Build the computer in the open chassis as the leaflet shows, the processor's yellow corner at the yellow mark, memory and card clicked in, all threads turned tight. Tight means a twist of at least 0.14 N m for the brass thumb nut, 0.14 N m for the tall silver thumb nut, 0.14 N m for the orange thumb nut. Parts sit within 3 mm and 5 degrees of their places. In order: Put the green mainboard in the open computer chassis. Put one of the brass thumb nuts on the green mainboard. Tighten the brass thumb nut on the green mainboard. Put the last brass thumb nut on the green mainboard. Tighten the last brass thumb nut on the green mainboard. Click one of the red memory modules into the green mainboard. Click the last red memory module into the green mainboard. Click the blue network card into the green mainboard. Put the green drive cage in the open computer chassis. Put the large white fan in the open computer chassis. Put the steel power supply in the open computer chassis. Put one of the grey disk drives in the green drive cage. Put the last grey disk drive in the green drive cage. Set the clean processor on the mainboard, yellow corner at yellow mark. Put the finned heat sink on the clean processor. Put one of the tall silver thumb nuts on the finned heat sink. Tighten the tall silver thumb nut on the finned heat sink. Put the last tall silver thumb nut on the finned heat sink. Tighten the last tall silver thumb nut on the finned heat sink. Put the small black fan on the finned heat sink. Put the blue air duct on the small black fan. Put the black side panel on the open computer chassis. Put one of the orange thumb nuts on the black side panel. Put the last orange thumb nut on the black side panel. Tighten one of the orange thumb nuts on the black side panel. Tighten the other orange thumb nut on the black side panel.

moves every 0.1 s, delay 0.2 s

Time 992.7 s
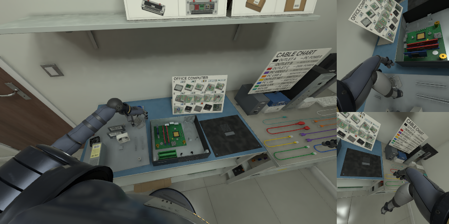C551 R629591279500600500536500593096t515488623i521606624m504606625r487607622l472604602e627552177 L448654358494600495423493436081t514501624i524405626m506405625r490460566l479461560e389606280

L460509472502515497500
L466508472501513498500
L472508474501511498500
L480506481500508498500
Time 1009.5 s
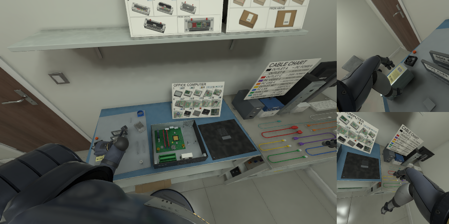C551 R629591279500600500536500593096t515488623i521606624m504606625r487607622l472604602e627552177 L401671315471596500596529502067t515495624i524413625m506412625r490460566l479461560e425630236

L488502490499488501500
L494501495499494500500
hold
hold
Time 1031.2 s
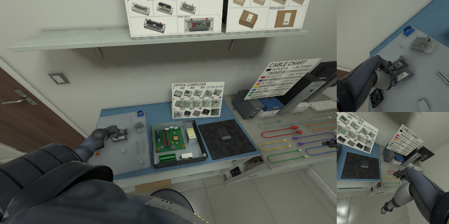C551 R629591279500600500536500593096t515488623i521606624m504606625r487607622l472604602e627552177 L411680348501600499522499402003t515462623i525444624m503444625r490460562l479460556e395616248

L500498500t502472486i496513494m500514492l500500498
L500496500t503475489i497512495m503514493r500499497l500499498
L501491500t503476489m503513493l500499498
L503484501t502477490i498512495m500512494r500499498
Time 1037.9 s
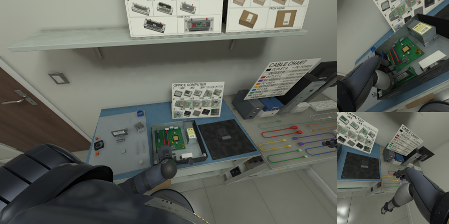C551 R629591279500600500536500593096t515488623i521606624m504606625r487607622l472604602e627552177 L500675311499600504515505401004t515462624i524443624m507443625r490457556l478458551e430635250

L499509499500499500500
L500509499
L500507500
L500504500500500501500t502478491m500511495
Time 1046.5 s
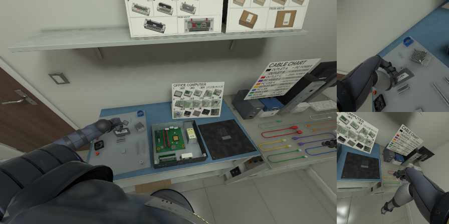C551 R629591279500600500536500593096t515488623i521606624m504606625r487607622l472604602e627552177 L423666352500600500521500402005t515464624i524445625m507444625r490458556l478458551e380597265

L546484479i498505498m500505497
L546485478500501500500t502486495i498506498m500506497
L546485478500502500500t502484495i499508498m500507497
L546486479t502483494i499508497m499508497e523525508
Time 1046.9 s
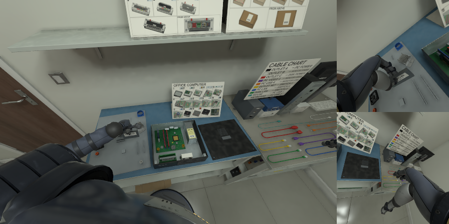C551 R629591279500600500536500593096t515488623i521606624m504606625r487607622l472604602e627552177 L443659342500600500520500402005t515464624i523444625m507444625r490457556l478458551e386606265

L547490478499501500500i498509496m499508496e528528509
L548493478499501500500t502485494i498508496m499508496
L548496478t502487496i498506498m499507497
L548498478500502500500
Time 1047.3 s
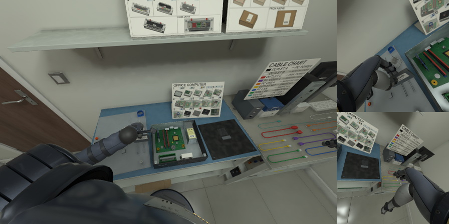C551 R629591279500600500536500593096t515488623i521606624m504606625r487607622l472604602e627552177 L463654333500600500518500402005t514464624i524445625m506444625r490457556l478458551e398618268

L547501477t502484494i499508497m499507496
L545505478t502485495i499508497e539521499
L541513481499501499500t501486495i499507497m500506497e533516497
L535521484t501487495e527512494
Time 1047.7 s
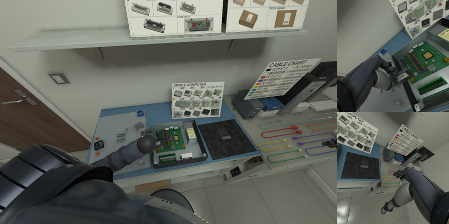C551 R629591279500600500536500593096t515488623i521606624m504606625r487607622l472604602e627552177 L484655323499600500516500401005t514464624i524445625m506444625r490457556l478458551e416629268

L527527487e518508491
L519528491500501500500
L511523494t502483494i498508497m500508496
L506515496t503481493i498509497m500509496
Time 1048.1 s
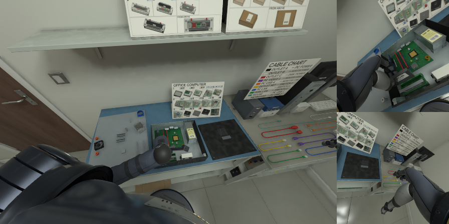C551 R629591279500600500536500593096t515488623i521606624m504606625r487607622l472604602e627552177 L496666318500600499515499401005t514464624i524445625m506444625r490457556l478458551e425633266

L503507498t503480492i498510496m499510495
hold
Lt502482493i498510496
hold
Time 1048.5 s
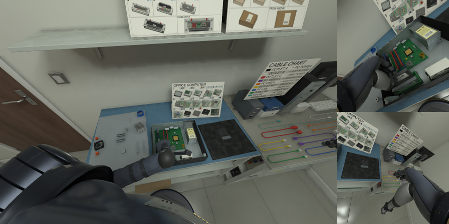C551 R629591279500600500536500593096t515488623i521606624m504606625r487607622l472604602e627552177 L498670317500600499515499401004t514463623i524445625m506444625r490457556l478458551e426634264

Lt502482494i498509497m500509496
hold
Lt502484494m500508496
Lt502486495i498508497m499508497
Lt502488496i499506497m499506497
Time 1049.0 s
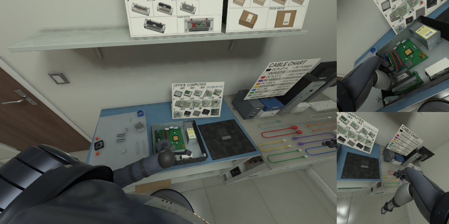C551 R629591279500600500536500593096t515488623i521606624m504606625r487607622l472604602e627552177 L498670317500600499515499401005t514464624i524445626m507444625r490457556l478458551e426634264

Lt501490497i499506498
L500500500501500500500t501491497i499505498m500505498
L502500500502499502500t501490497
L503501500504498504500
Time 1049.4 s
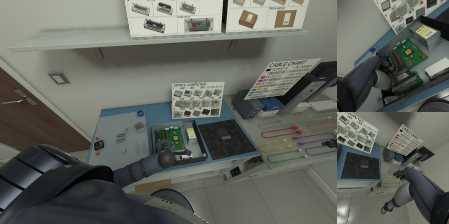C551 R629591279500600500536500593096t515488623i521606624m504606625r487607622l472604602e627552177 L498670317500600500515500401005t514464624i524444625m506444625r490457556l478458551e426634264

L504501500505497505500
L504501501504497505500
L503503500502499503500
L501505500501500501500
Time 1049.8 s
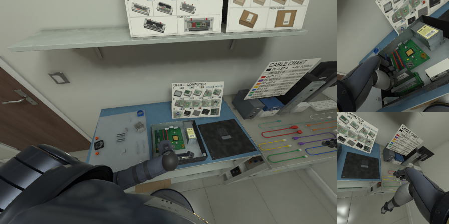C551 R629591279500600500536500593096t515488623i521606624m504606625r487607622l472604602e627552177 L499670317493600506518507402006t514464624i524444625m506444626r490457556l478458551e431635264

L500504500
L501502500
L502501500
L503500500
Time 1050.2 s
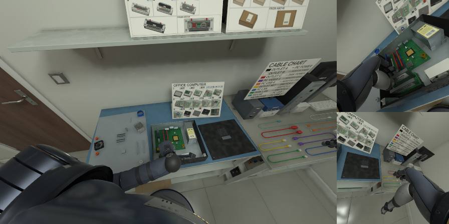C551 R629591279500600500536500593096t515488623i521606624m504606625r487607622l472604602e627552177 L500672317492599507518508402006t514464624i524444625m506444626r490457556l478458551e432635264

L501500500500500499500
L499501500500500497500
L497502500501500496500
L497502500501500495500
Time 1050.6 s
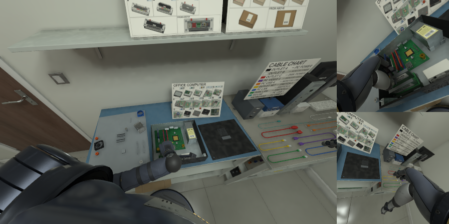C551 R629591279500600500536500593096t515488623i521606624m504606625r487607622l472604602e627552177 L500672317494600506519507402006t514464624i524444625m506444626r490457556l478458551e431635263

L497503500
L498503499500500498500
L498503499500500498500
L498503500
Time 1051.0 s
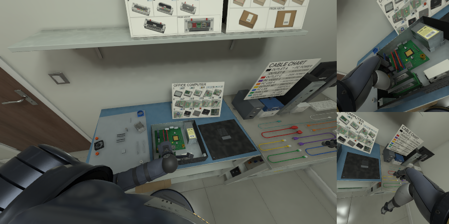C551 R629591279500600500536500593096t515488623i521606624m504606625r487607622l472604602e627552177 L499674317499600507519507402006t514464624i524444625m506444626r490457556l478458551e428634262

hold
hold
hold
hold
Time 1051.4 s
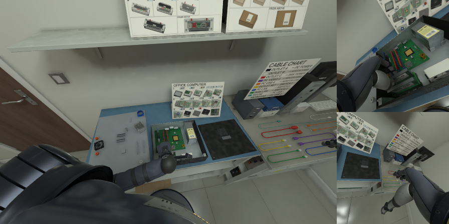C551 R629591279500600500536500593096t515488623i521606624m504606625r487607622l472604602e627552177 L499675317500600507519507402006t514464624i524444625m506444626r490457556l478458551e427634262

hold
L500501500
L500503500
L500506500e498500503
L499508500
L499509500
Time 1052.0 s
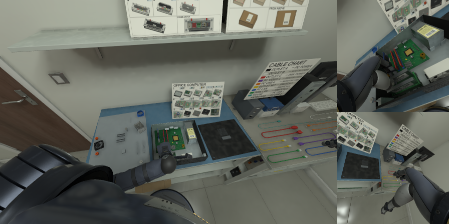C551 R629591279500600500536500593096t515488623i521606624m504606625r487607622l472604602e627552177 L499676317500600507519507402006t514464624i524444625m506444626r490457556l478458551e427634262

L499509500499500500500
L500507500
L500505500
hold
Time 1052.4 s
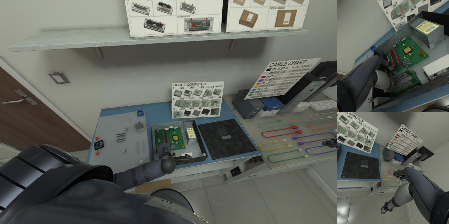C551 R629591279500600500536500593096t515488623i521606624m504606625r487607622l472604602e627552177 L499680317500600507519506402005t514464624i524444625m506444626r490457556l478458551e426634262

hold
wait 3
L500500501t501495499i500502500m500503499
Lt500501500i500501500m500501500
L499498501t500501500i500499500m500498500
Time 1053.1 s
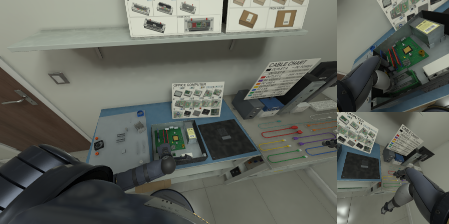C551 R629591279500600500536500593096t515488623i521606624m504606625r487607622l472604602e627552177 L499680317500600506519506402006t514464624i524444626m506444626r490457556l478458551e427634262

L499495501t500503500i500497500m500497500
L500487501t500503500i500496500m500496500
L500478501t500503500i500496500
L500467500t500501500i500496500m500497500r500501502l500501501
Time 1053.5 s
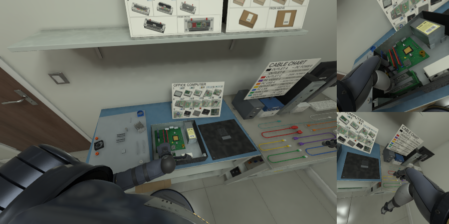C551 R629591279500600500536500593096t515488623i521606624m504606625r487607622l472604602e627552177 L498677318500600506519506402011t514467624i524441626m506441626r490457556l478458551e426634262

L500460500t501500500m500498499r500502506l501502505e504500507
L500459500t501500500r500501504l500501504e506501510
L500463500r500503504l500501503e508502509
L500472500r500502504l500500502
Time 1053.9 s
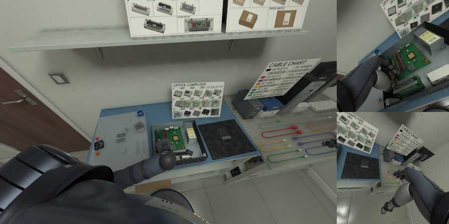C551 R629591279500600500536500593096t515488623i521606624m504606625r487607622l472604602e627552177 L499662318500600507519507402016t515468624i524438626m506438625r490458560l478460555e428634265

L500482500
L500492500l501500502
L500498500r500500502
Ll500500502
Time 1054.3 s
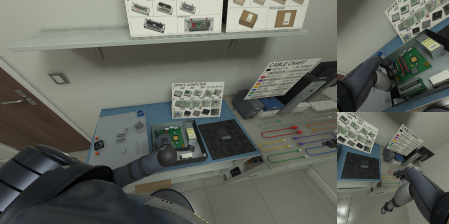C551 R629591279500600500536500593096t515488623i521606624m504606625r487607622l472604602e627552177 L498653318500600507519506402016t515468624i524437626m506438625r490461564l478460557e431635267

Lr500499501l500500502
B500500501
B500500508
Ll501501501 B500500520
R499500501 B500500536
B500500549
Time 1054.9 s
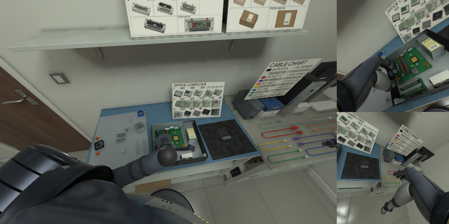C551 R629591280500600500536500593096t515488623i521606624m504606625r487607622l472604602e627552178 L498653318500600507519507402016t515468624i524437626m506438625r490460566l478460559e430635266

L498500501 B500500560
R499500502 B500500567
B500500571
B500500572
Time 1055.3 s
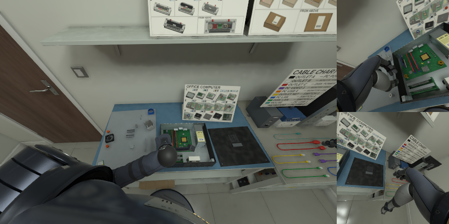C551 R629591280500600500536500593096t515488623i521606624m504606625r487607622l472604602e628552181 L498653318500600507519506402016t515468624i524437626m506438625r490460566l479461560e429635265

B500500571
B500500566
B500500557
L500500500 B500500546
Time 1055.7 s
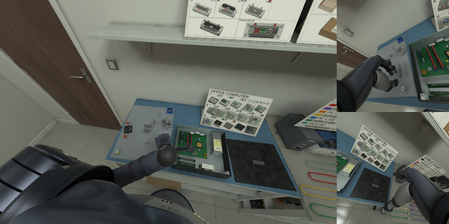C551 R629591280500600500536500593096t515488623i521606624m504606625r487607622l472604602e628552180 L498653318500600507519506402016t515468624i524437626m506438625r490460566l479461560e429635265

B500500533
R500499498 B500500518
L501500499
R501500498
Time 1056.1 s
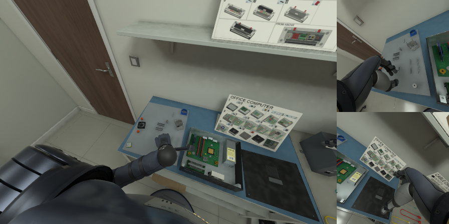C551 R629591280500600500536500593096t515488623i521606624m504606625r487607622l472604602e628552177 L498653317500600507519506402016t515468624i524437626m506438625r490460566l479461560e430634266

hold
hold
L500500501
hold
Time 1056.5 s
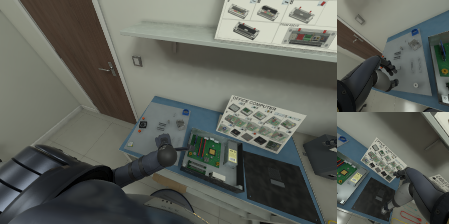C551 R629591280500600500536500593096t515488623i521606624m504606625r487607622l472604602e627552177 L498653318500600507519507402016t515468624i524437626m506438625r490460566l479461560e430635267

hold
hold
R500502500 L500502500
R500508500e500508500 L500508500e500508500
R500516500e500517500 L500516500e500517500
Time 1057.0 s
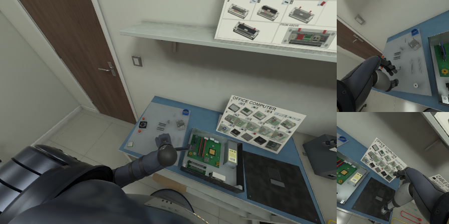C551 R629591280500600500536500593096t515488623i521606624m504606625r487607622l472604602e627552177 L499653318500600507519506402016t515468624i524437626m506438625r490460566l479461560e431635267

R500522500e500521500 L500522500e499521499
R500525500e500520499 L500525500e498520498
R500524500e500519500 L500524500e498520499
R499519500e500520500 L499519500e500520501
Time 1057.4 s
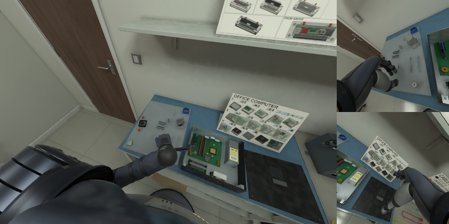C551 R629592279500600500536500593096t515488623i521606624m504606625r487607622l472604602e627553177 L499654318500600507519506402016t515468624i524437626m506438625r490460566l479461560e430636266

R499512500e501520501 L500512500e502520502
hold
L500500500
hold
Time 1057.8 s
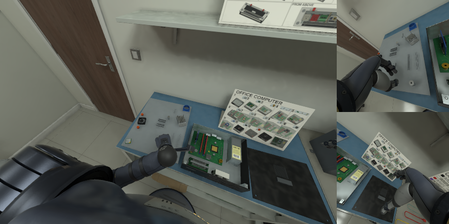C551 R629591279500600500536500593096t515488623i521606624m504606625r487607622l472604602e627552177 L499653318500600507519506402016t515468624i524437626m506438625r490460566l479461560e431635267

hold
hold
Lt500501500i500499500
Lt500508502i500490502m499505496
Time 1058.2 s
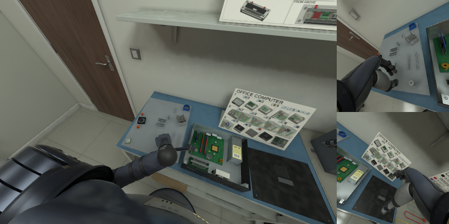C551 R629591280500600500536500593096t515488623i521606624m504606625r487607622l472604602e627552177 L499653318500600507519506402016t515468624i524437626m506438625r490460566l479461560e431635267

Lt500522503i498475503m499517480
Lt500535500i493465499m499519464
Lt500535497i493469496m502511461
Li494481495m501503473
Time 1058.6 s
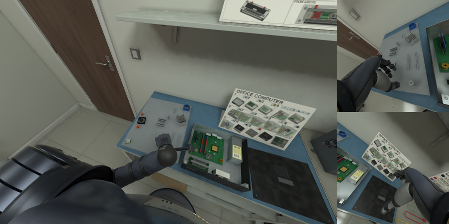C551 R629591280500600500536500593096t515488623i521606624m504606625r487607622l472604602e627552177 L499653318500600507519506402040t515489627i522413629m505454604r490460566l479461560e431635267

Lm500500486
Lm500500493
hold
hold
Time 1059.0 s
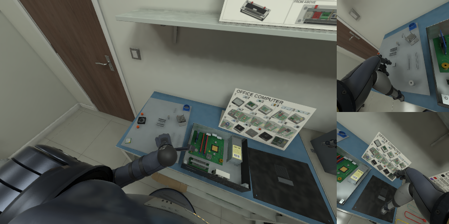C551 R629591279500600500536500593096t515488623i521606624m504606625r487607622l472604602e627552177 L499653318500600507519506402071t515512623i516394624m506457576r490460566l479461560e431635267

hold
L496502504t500487502i499514502
L490504508t500484500i499517499
L482508513499501500500t500486498i499515496
L474512518499502500500t500491493i500512486
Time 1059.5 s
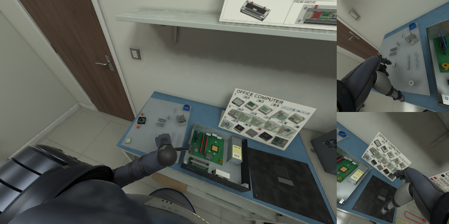C551 R629591280500600500536500593096t515488623i521606624m504606625r487607622l472604602e627552177 L497654319500600507519506402061t515505625i515402625m506457574r490460566l479461560e428634267

L466515522499502500500t501490487i501511485
L460517524499502500500t501490485i500504492e458482505
L457517523499502500500t500495491i501502495e456478505
L456517521499502500500t499498498i500501500e458475502
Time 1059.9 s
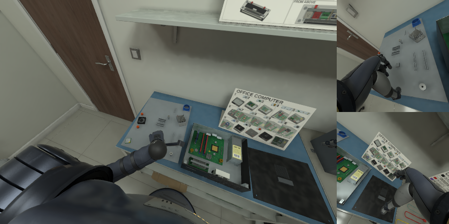C551 R629591280500600500536500593096t515488623i521606624m504606625r487607622l472604602e627552177 L485659327500600505516505401035t516489615i515421610m506457574r490460566l479461560e414628268

L455517519499502500500t500493500i501509497m500500498r500500498l500499498e460472499
L453517516499502500500t500497499i500502500m500499500r500501500l500500499e462470498
L453517513499502500500t501491497i501507498m500500498r500500498l500500498e464469498
L452517511499502500500t500503498i499496499m500500501r500500501l500500501
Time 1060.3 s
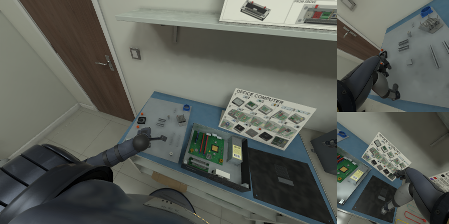C551 R629591280500600500536500593096t515488623i521606624m504606625r487607622l472604602e627552177 L466667336500600503513503401026t515482609i516426608m506457573r490460565l479461559e396617268

L452517509499502500500
L453517506499502500500t500505500i499495500
L458516504
L465514502500501501500e485478500
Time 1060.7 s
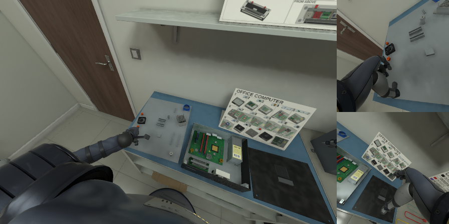C551 R629591279500600500536500593096t515488623i521606624m504606625r487607622l472604602e627552177 L445674340500600501510501401028t516483607i516423607m506457574r490460566l479461559e384603267

L475510500499501501500e490484501
L484506500499501500500e495491499
L493503500e498496499
L498501500
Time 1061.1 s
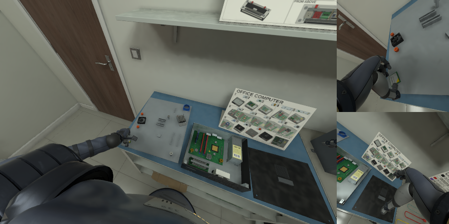C551 R629591280500600500536500593096t515488623i521606624m504606625r487607622l472604602e627552177 L432679341500600500508500400029t516484607i516423608m506456574r490460566l479461560e379596267

L500500500
hold
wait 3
L500502500
L500504499
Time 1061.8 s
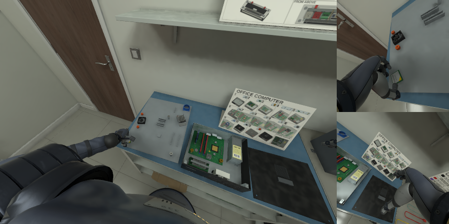C551 R629591279500600500536500593096t515488623i521606624m504606625r487607622l472604602e627552177 L430680340500600500508500400029t516484607i516423608m506456574r490460566l479461560e379595267

L500507499
L500509499
L500508499
L500506500
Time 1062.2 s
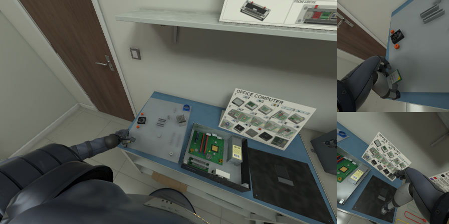C551 R629591279500600500536500593096t515488623i521606624m504606625r487607622l472604602e627552177 L430683340500600500508500400029t516484607i516423608m506456574r490460566l479461560e380597266

L500503500
hold
hold
Lt501495499i501504500
Lt501494499i501505500
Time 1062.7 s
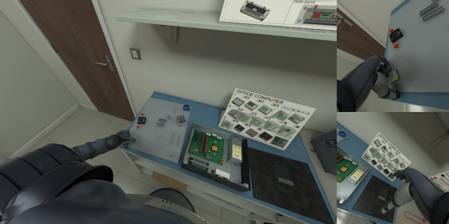C551 R629591280500600500536500593096t515488623i521606624m504606625r487607622l472604602e627552177 L430684340500600500508500400029t516484607i516423607m506456574r490460566l479461560e380598266

hold
Li500505500
Li500504500
Lt500499500i500504500
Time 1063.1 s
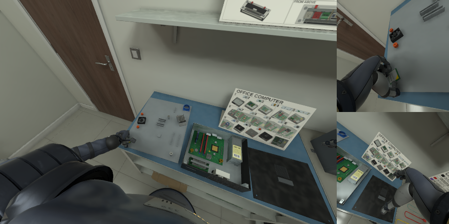C551 R629591279500600500536500593096t515488623i521606624m504606625r487607622l472604602e627552177 L430684340500600500508500400021t517478606i517428607m506456574r490460566l479461560e381599266

Lt500503500i500500501
Lt499500500i500502500m500500499r500500499l500500499
Lt500497499i501505499m500500497r500500497l500500497
L500500500l501500497
L500499500m500500497r500500497
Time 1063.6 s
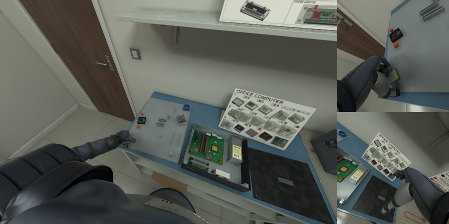C551 R629591280500600500536500593096t515488623i521606624m504606625r487607622l472604602e627552177 L430684340500600500508500400020t516479606i517431607m506456573r490460565l478461558e381599266

L500497500m500500497r500500497l501499498
L501494501m500500497l500500498
L504489502501502500500m500500497r500500497l500500498
L510486503501505500500m500500497l500500498
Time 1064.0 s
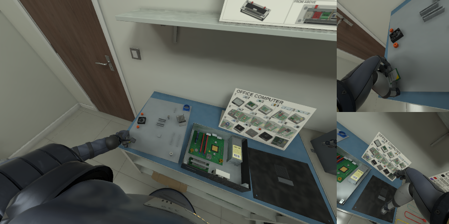C551 R629591279500600500536500593096t515488623i521606624m504606625r487607622l472604602e627552177 L431683340500600500508500400020t517478607i517430608m506456569r490460561l479460555e380598266

L520485505500509500500
L530484508499513500500m500499498r500499499l500499498
L539485510500517500500
L547487510500520500500
